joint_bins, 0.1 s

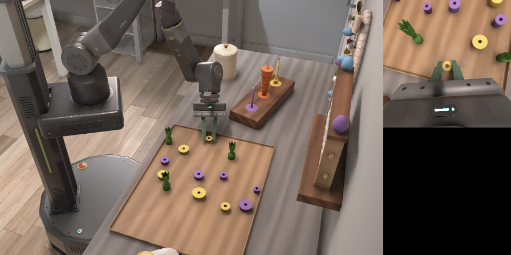R joints 17 53 105 -66 39 -36, 462 -287 24, -12 -56 -82, -98 21 0, 23. Torso joints 412. Base. Camera 229 -1293 934, 13 76 -64, 98 -18 -1

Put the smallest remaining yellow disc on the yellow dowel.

127 123 128 134 130 122 3 128 128 128 128
